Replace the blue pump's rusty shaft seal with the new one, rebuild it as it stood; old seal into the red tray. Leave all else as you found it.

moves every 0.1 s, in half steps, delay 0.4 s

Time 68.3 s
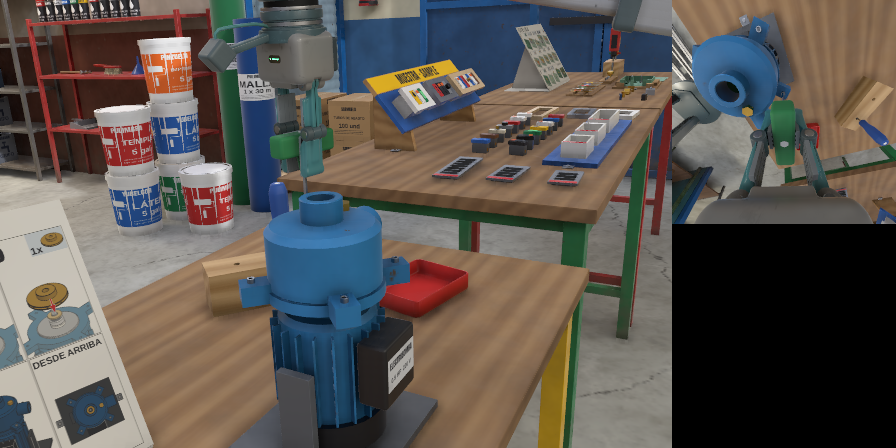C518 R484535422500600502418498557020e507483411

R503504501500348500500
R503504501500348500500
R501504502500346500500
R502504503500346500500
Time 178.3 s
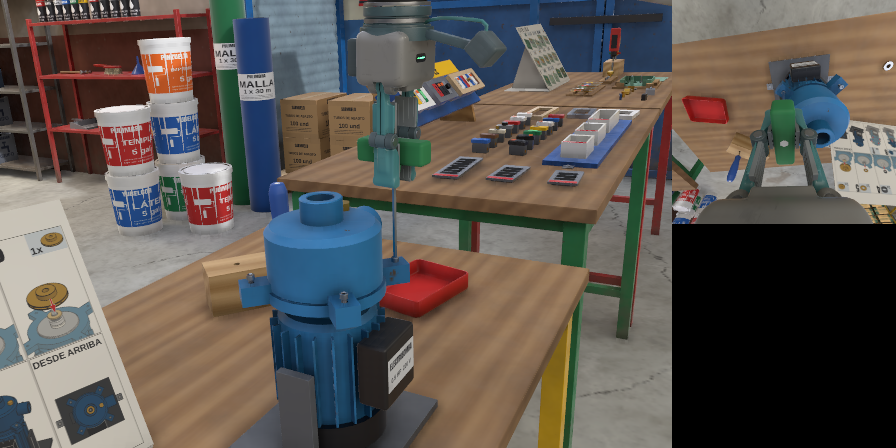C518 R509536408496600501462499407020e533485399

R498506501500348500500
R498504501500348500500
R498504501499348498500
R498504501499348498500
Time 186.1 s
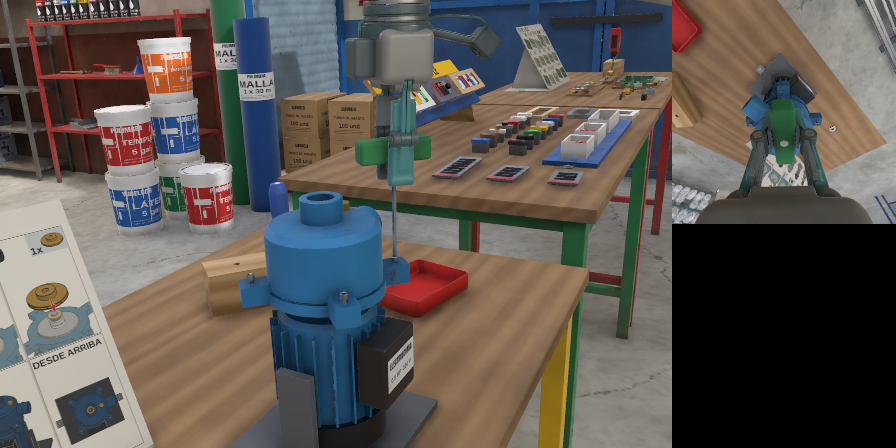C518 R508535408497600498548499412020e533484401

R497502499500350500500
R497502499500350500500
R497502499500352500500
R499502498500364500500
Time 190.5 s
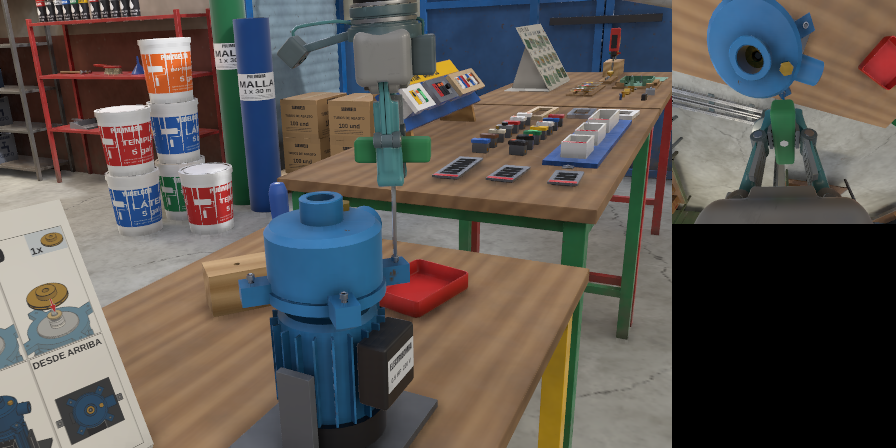C518 R508535408503600500519499598020e529484399

R499502498500390500500
R499502498500368500500
R501502497500356500500
R501502497500350500500
R502502499500350500500
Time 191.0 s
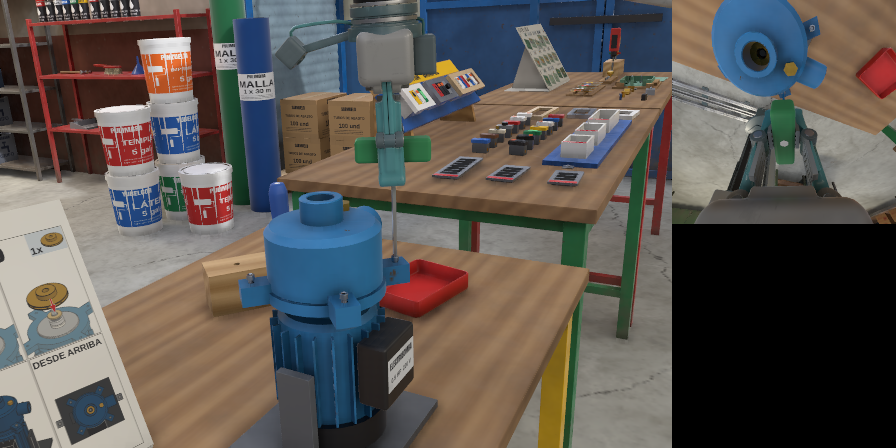C518 R508535408503600501495499600020e529484399

R502502499500348500500
R502502499499350498500
R502502499499348498500
R502502499499350498500
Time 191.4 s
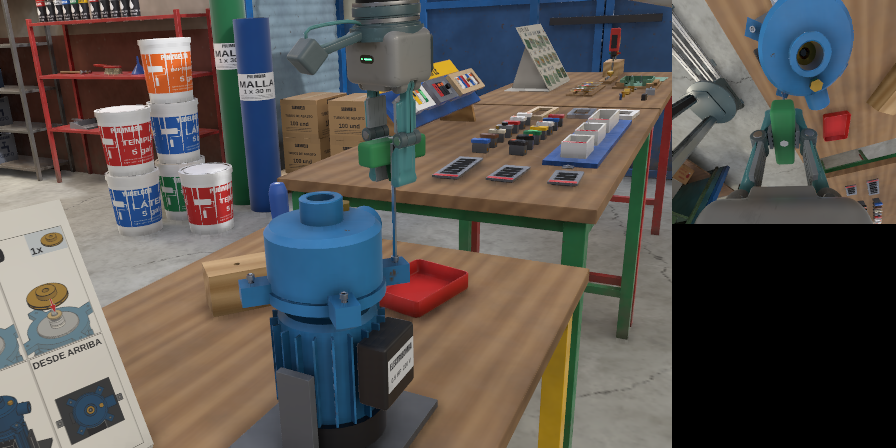C518 R508535408501600504423499564020e530484397

R503502501498348501500
R503502501498350501500
R501502502500348500500
R500502500500348500500
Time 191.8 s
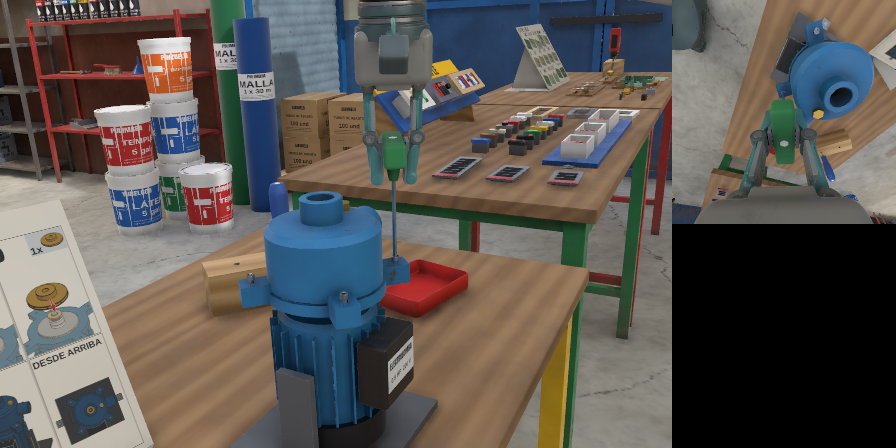C518 R508535408499600503402499481020e532484397

R500502500500348500500
R500502500500350500500
R498502501500350500500
R498502501500350500500
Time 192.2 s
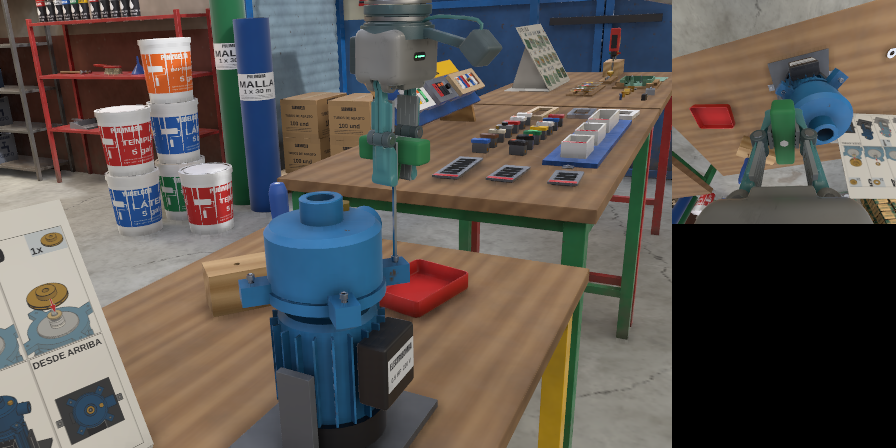C518 R509535408496600501453499412020e533484399

R498502501499348498500
R498502501500348500500
R498502501500348500500
R498502501500350500500
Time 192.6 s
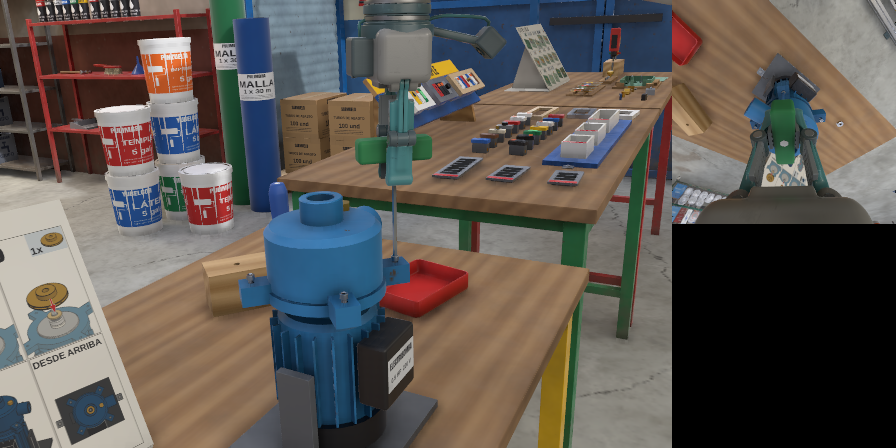C518 R509535408497600498538499407020e532484401

R497502499500350500500
R497502499500350500500
R499502498500352500500
R499502498500364500500
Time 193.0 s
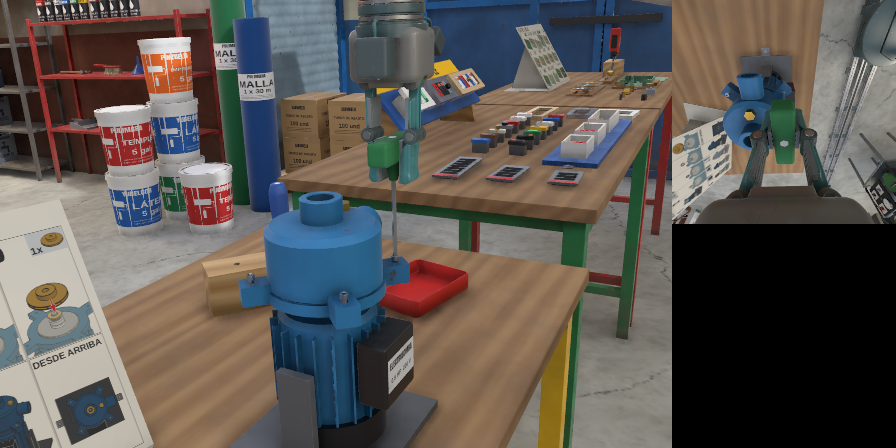C518 R508535409500600497596499471020e531484401

R499500498500384500500
R499492498500422500500
R500484500500466500500
R500482500500524500500
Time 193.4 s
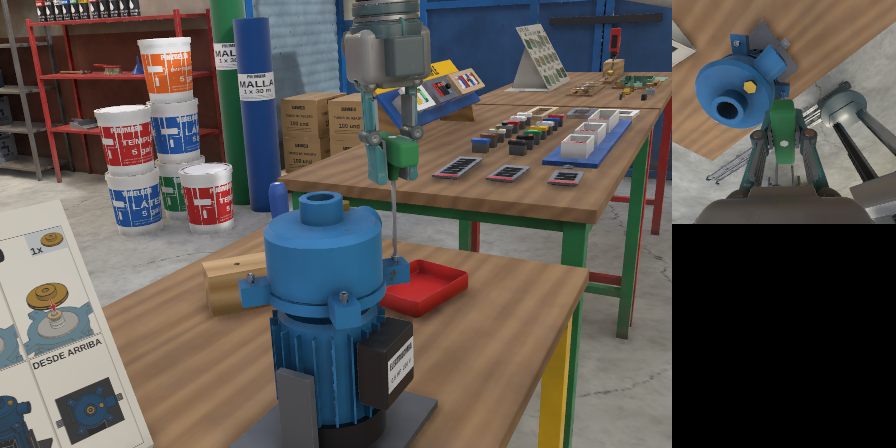C518 R508535409502600498584499555020e529484400

R501488502500576500500
R501496502500614500500
R501500502500634500500
R502500499500644500500
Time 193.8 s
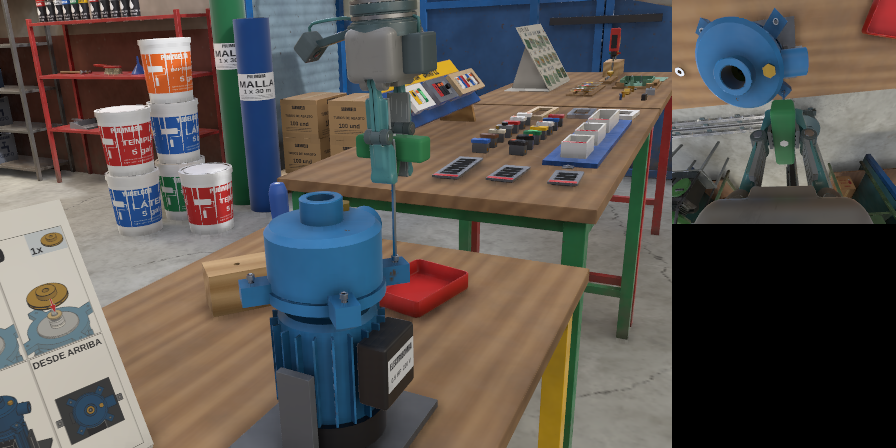C518 R508534408503600499555499583020e529482400

R502500499500648500500
R502498499500650500500
R502498499500650500500
R502500499500650500500
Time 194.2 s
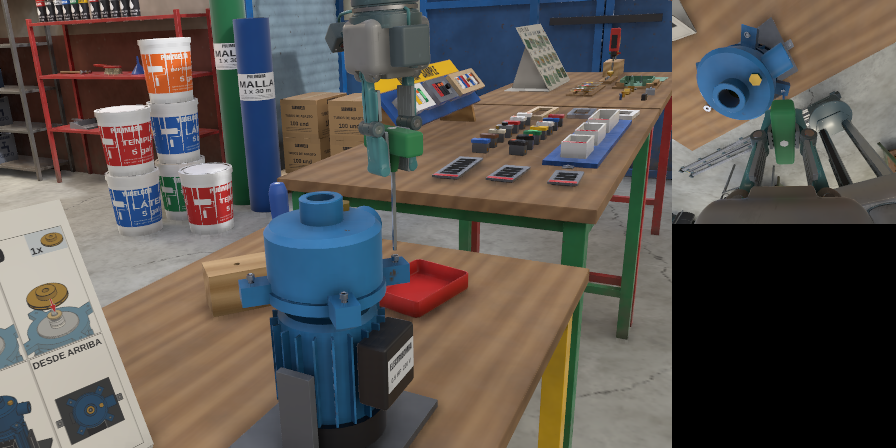C518 R508533409502600498594499533020e530482401

R502500499500650500500
R502500499500650500500
R502500499500652500500
R501500497500652500500
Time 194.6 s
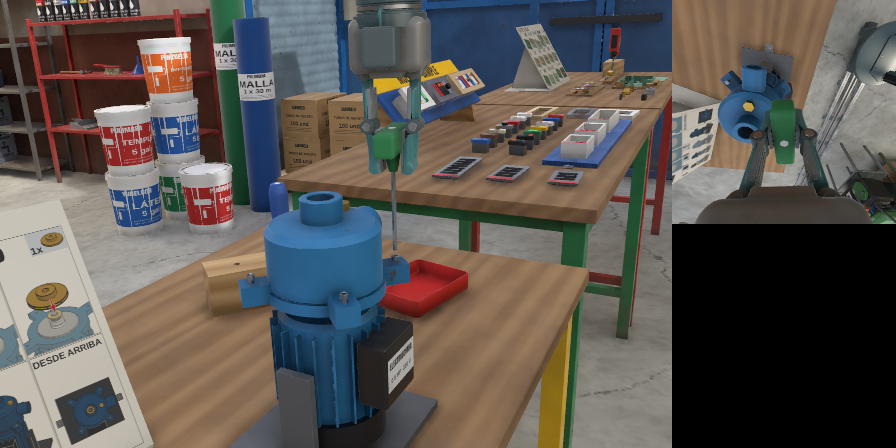C518 R508533408499600497586499449020e531482401

R499500498500650500500
R499500498500650500500
R499500498500650500500
R499500498501650502500
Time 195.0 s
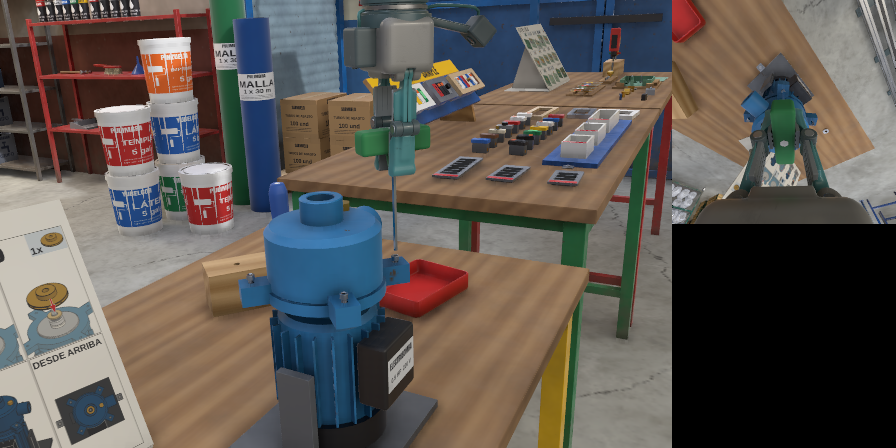C518 R509533408498600499514499401020e533482400

R499498498501650502500
R499498498500650500500
R497498499500652500500
R498500501500652500500
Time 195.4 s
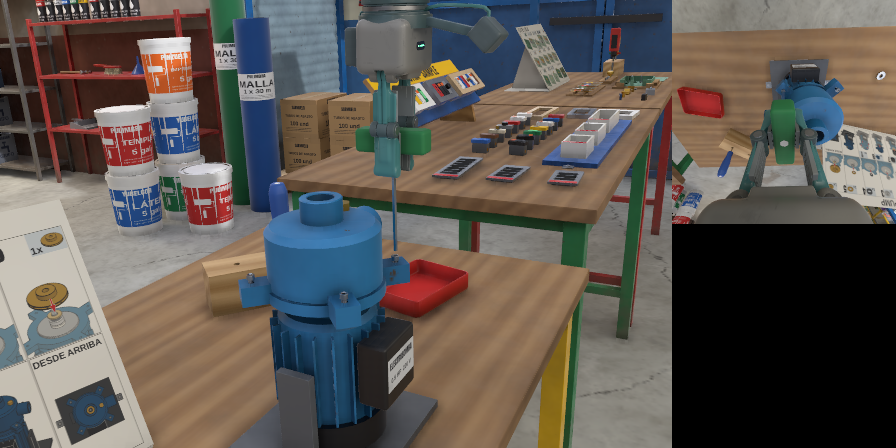C518 R508533408497600501433499426020e532482398

R498500501500652500500
R498500501500650500500
R498500501500650500500
R498502501500650500500
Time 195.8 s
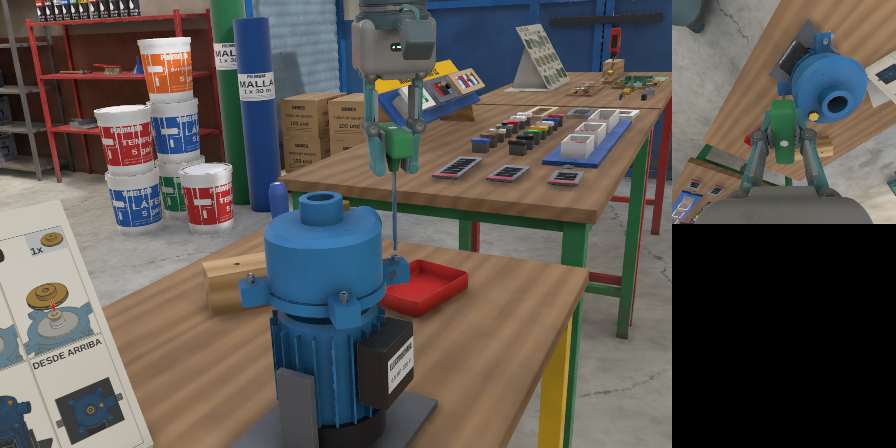C518 R508533408499600503400499505020e531482397

R499504503500648500500
R499504503500630500500
R499504503500608500500
R501508502500568500500
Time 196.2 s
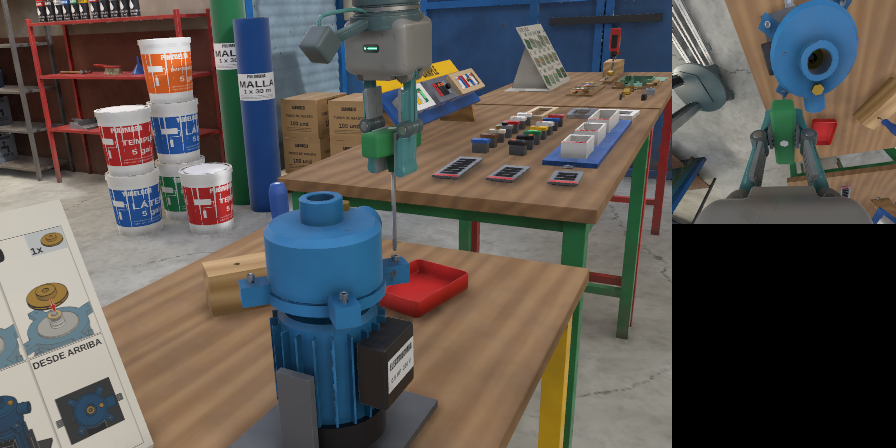C518 R508533408502600503441499580020e529482398

R500514500500536500500
R500512500
hold
hold
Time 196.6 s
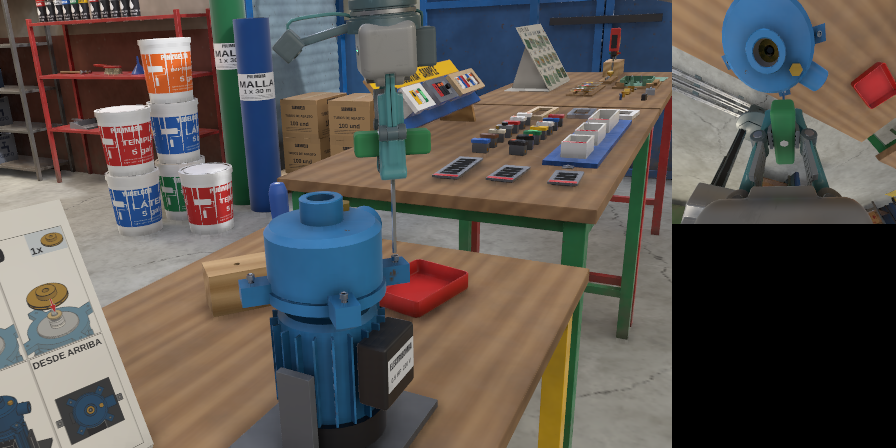C518 R508534408503600500509499600020e528483399

hold
R499504498500464500500
R499504498500428500500
R501502497500390500500
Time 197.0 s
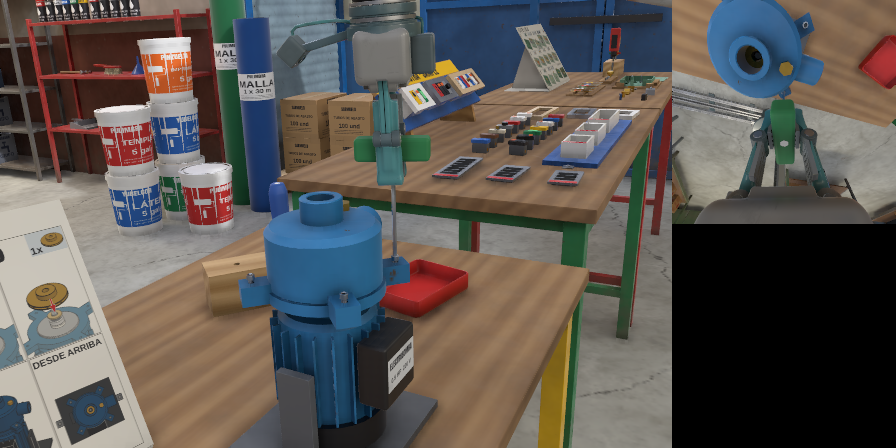C518 R508535408503600500519499598020e528484399

R501502497500368500500
R501502497500354500500
R501502497498350501500
R502502499498348501500
